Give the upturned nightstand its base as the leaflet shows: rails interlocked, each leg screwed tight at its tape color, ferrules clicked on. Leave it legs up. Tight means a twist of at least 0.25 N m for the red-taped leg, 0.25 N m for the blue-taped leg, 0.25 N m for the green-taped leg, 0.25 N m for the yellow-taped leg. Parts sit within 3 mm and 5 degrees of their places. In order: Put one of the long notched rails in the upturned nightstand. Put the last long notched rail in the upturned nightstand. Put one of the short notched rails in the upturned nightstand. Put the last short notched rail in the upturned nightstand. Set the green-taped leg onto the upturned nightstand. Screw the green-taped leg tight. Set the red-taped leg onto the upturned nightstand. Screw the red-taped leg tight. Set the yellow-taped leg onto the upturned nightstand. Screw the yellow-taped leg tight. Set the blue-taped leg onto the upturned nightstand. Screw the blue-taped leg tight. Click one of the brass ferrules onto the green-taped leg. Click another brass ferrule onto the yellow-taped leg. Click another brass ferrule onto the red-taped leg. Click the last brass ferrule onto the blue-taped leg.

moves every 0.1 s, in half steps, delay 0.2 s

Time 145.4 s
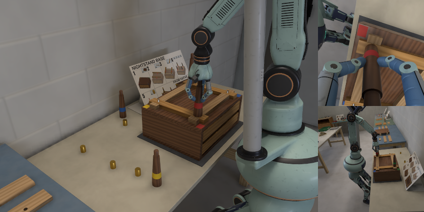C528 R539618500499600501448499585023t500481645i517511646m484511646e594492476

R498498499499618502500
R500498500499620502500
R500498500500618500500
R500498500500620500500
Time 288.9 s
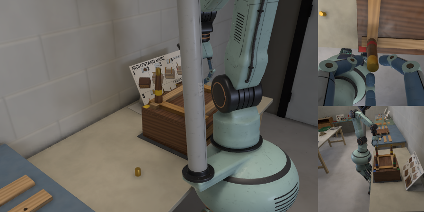C528 R536596500500600501590500543039t500472646i523514646m475513646e558493426

R415548451499434502500t500501500
R415550448499434502500
R415550448499434502500
R412552448499434502500
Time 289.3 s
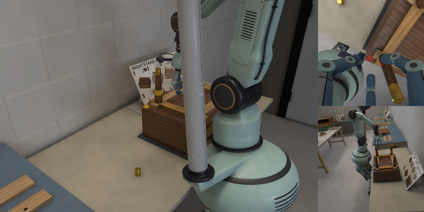C528 R519605489501600501561499579043t500471646i526515646m475514647e566492434

R414552449497434501500
R413550447497434501500
R415552448498434503500
R415556451498436503500
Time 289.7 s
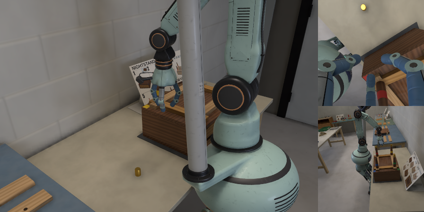C528 R501616478502600501516499599043t500471646i526515646m475514647e558492450

R420562451498438503500
R430574458498446503500
R443586467499456502500
R461600476499468502500
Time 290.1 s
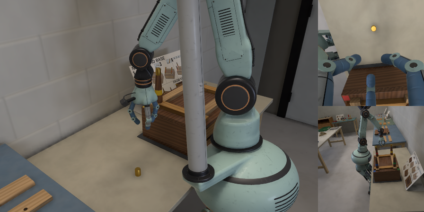C528 R483628467501600501470499595043t500471646i526515646m475514647e537495459

R476604486499482502500
R488602492499490502500
R497594498
R500576500
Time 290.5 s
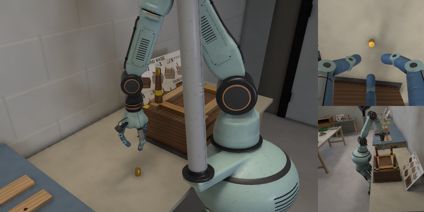C528 R476649463501600501452500588043t500471646i526515646m475514647e512505462

R500556500
R500528500
hold
hold
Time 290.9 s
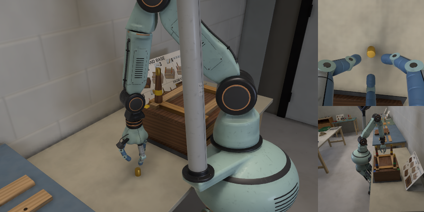C528 R475664462501600501451500587043t500471646i526515646m475514647e497517466

R500500500
hold
R500510500
R501528503499502502500
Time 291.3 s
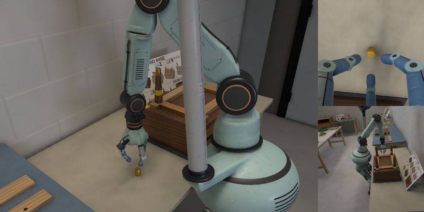C528 R475664462500600501451500587043t500471646i526515646m475514647e496518466

R501544503
R500550500499500502500
R500550500
R500542500
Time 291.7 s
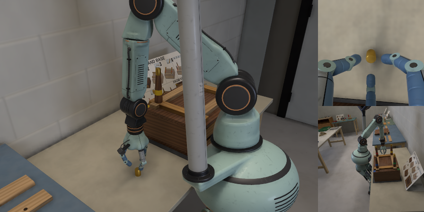C528 R476671463500600500451500587043t500471646i526515646m475514647e492522467

R500532500
R499516502
R497504501
hold
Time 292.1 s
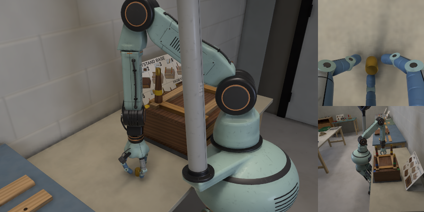C528 R476680463500600500451500587043t500471646i526515646m475514647e486530469

hold
R500500500t500504500i497498500m504498500
Ri496498500m505498500
Rt500504500m505498500
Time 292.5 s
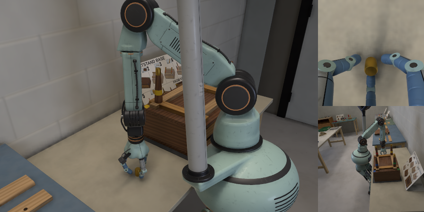C528 R475680463499600500451500587043t500471646i526515646m475514647e485531469

Rt500504500i496498500m505497500
Rt500504500i496498500m504497500
Rt500504500m504497500
Rt500504500i496498500m505497500
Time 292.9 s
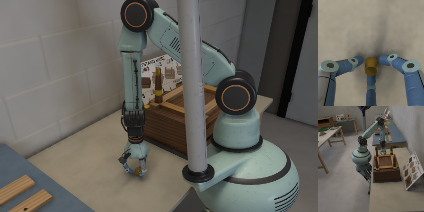C528 R476680463499600500451500587032t500476646i522512646m480512647e485531469

Rt500504500i496498500m505497500
Rt500504500m505497499
Rt500504500i496498500m501500499
Rt500501499i498499499m503498498
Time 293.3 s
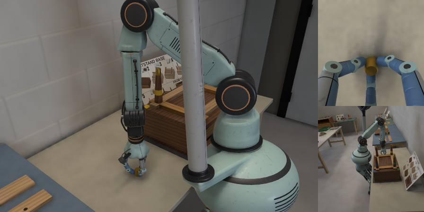C528 R476680463499600500451500587022t500481646i517510646m485509647e485531469

Rt500506497i492495496m509495495
Rt500509496i489493494m514492493
Rm513492494
Rm511493495
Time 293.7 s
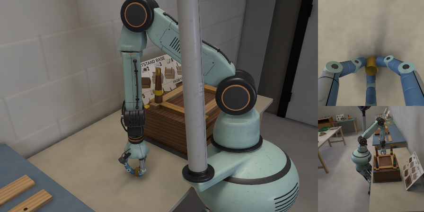C528 R476680463499600500451500587019t500482646i516509646m486508646e485531469

Ri489495495
Rt500508496
hold
hold
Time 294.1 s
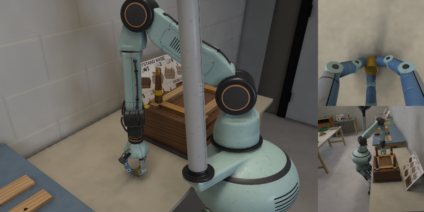C528 R476680463499600500451500587018t500482646i516509646m487508647e485531469

R500478500
R500456500
R502446501
R500446500
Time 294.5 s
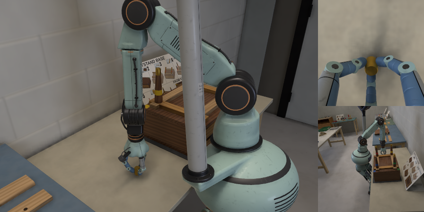C528 R475676463499600500451499587018t500483646i516509646m487508647e486529469

R500446500
R501450498m510492494
R501452498
R501458498
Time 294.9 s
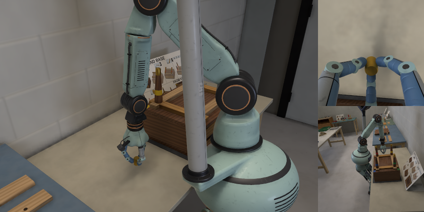C528 R475665463499600500451499587018t500483646i516509646m487508647e495519467

R500476500m511493494
R500494500
hold
hold
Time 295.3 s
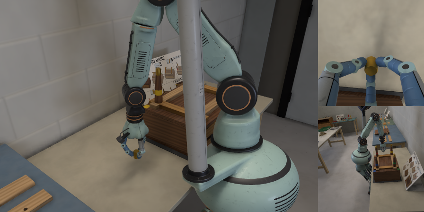C528 R476657463499600500451500587018t500482646i516509646m486508647e502512465

R512490515
R527480532
R542468552
R551458568
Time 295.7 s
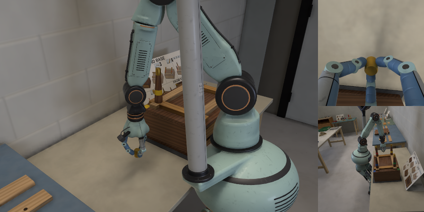C528 R477656465499600500451500587018t500482646i516509646m486508647e503512466

R558454575t500509496i488494494
R561452577t500510495i487494493m513491492
R560452576t500511495i485493492m515490491
R560452576t500512495i485492492
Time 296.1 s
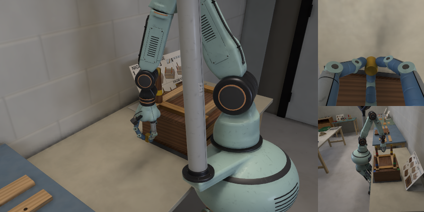C528 R488648479499600500451500587018t500482646i516509646m486508647e517505470

R561452574
R564452574t500512494
R566452573
R566452571
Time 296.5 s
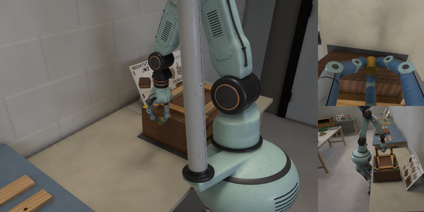C528 R501637496498600500451500587018t500483646i515509646m486507646e532499470

R568452572
R570452568
R572452565
R575452564
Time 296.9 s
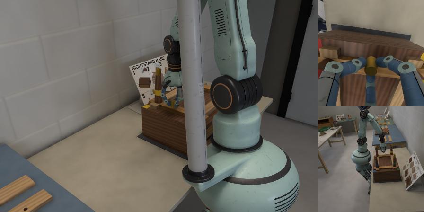C528 R516627511498600500451499587018t500483646i515509646m486507646e542495466

R574454562
R577452561
R579452558
R581452554
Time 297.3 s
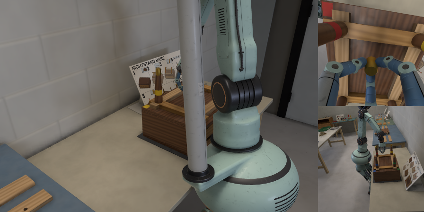C528 R531616525498600500451499587018t500483646i515509646m486507646e547494464

R584452551
R585452549
R586452551
R586454548
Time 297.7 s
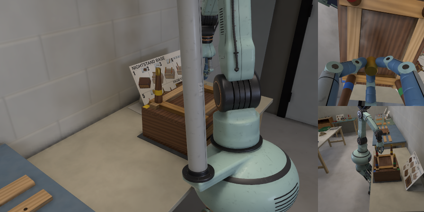C528 R549606536498600500451499587018t500483646i515509646m486507646e549494464

R587454546
R587454546
R584454547
R578460542
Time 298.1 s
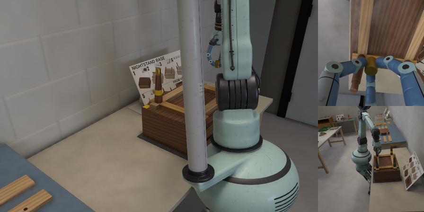C528 R567596546499600500451499587018t500483646i515509646m486507646e551495469

R557484531
R532510517
R513514506t500510496i488492494m514492493
Rt500508496i491494495m511494494
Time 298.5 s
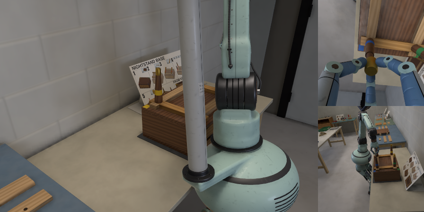C528 R582590554499600500451499587018t500483646i515509646m486507646e556497476

hold
Rt500508496
Rm511493494
R499506502501502498500
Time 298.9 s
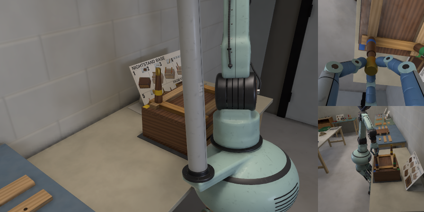C528 R583591555500600500451500587018t500482646i516509646m487508647e557498478

R499512502502502497500
R499514502
R500514500
R500512500
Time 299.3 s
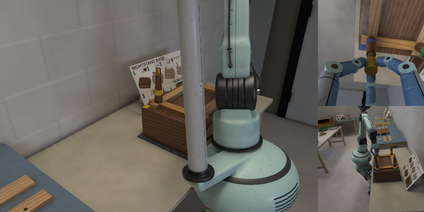C528 R582593555501600501452499588018t500482646i516509646m487508646e557498478

R500510500
hold
hold
hold
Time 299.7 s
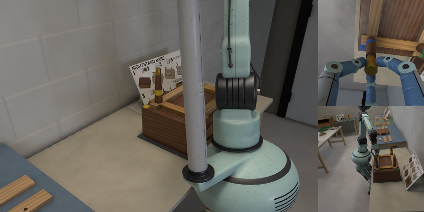C528 R582595555501600501452499588018t500482646i516509646m487508646e557498479

R500512500t500515493i482491490m518488489
R498524499t500523487i472485481m528483479
R498526499t500525485i470484478m530482476
R500522500t500526484i469482476m532481473
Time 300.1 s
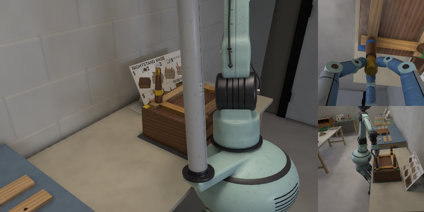C528 R582597555501600501452499588018t500483646i515509646m487507646e557498479

R500518500t500525485i470482477m532482474
R500518500t500524486i472483479m531482476
R500524500t500527483i468481474m534481471
R500528500t500530481i465479470m537479466
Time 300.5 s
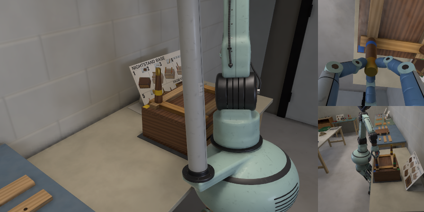C528 R582601555501600502452499588016t500484645i514509645m487507646e557499481

R498526499t500532477i463478465m540478461
hold
R498512499i463478466
R498502499t500532478
R500494500
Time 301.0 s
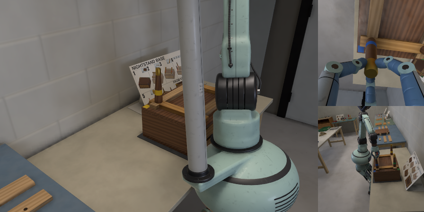C528 R583602555501600502452499588016t500484645i514509644m487507645e557499481

R500488500
R498488499
hold
hold
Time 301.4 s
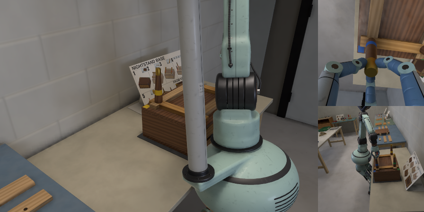C528 R583601555501600501452500588016t500484645i514509645m487507646e557499481

R498494499t500518490i478487485m524487484
R498500499t500499500i499500500m501500500
Rt500498500i501501500m499501500
Ri501501500
hold
R500502500
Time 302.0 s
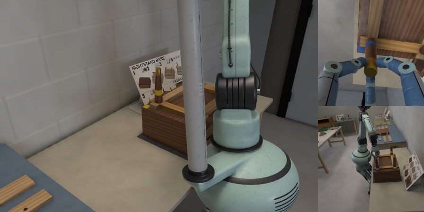C528 R582601555501600502452499588020t500481646i515510645m484508647e557499481

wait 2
R500478500t500495500i505502500m494504500
R498454499t500480500i518509500m482511499
R492432497t500478501i518509501m482512500
R484422494t500487501i512507501m488508500
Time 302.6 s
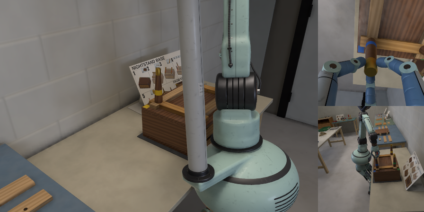C528 R582599555501600501452499588023t500480645i516511645m483509646e557499480

R466426489t500497501
R451436487
R450452488
R462466489
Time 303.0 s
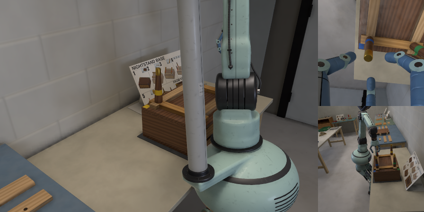C528 R579584554501600502452499588060t500461646i532519646m467519646e554496473

R480482494
R492496497
hold
hold
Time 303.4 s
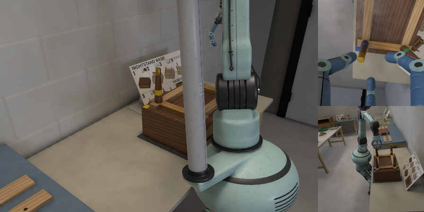C528 R570576551501600501452499588059t500462647i532519646m467519646e552495468

hold
hold
hold
hold
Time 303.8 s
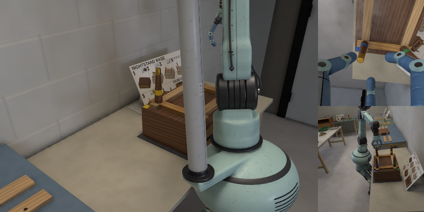C528 R570576551501600501452499588059t500462647i532519646m467519646e552495468

hold
hold
hold
hold
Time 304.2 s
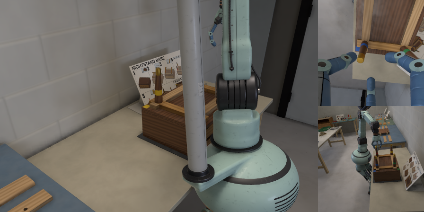C528 R570576551501600501452499588059t500462647i532519646m467519646e552495468

done
